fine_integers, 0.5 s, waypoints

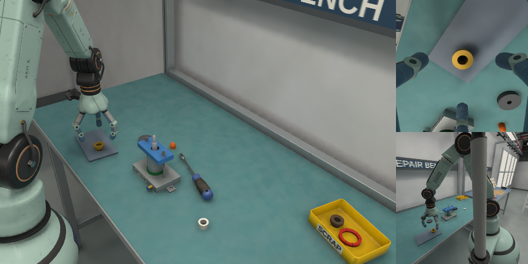R 290 221 941, 0 -1 -100, 100 -4 0, 92, tips 0 -54 147, 47 27 146, -46 27 147. Base. Camera -123 -710 1591, 57 61 -55, 74 -67 3
29042,22080,94116,22625,21704,-56,9220,0,-5429,14674,4673,2735,14641,-4641,2733,14662,0,0,0

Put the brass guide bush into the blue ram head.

28910,22383,92667,22659,21733,5,9218,0,-5450,14678,4683,2731,14646,-4632,2733,14669,1,-1,0
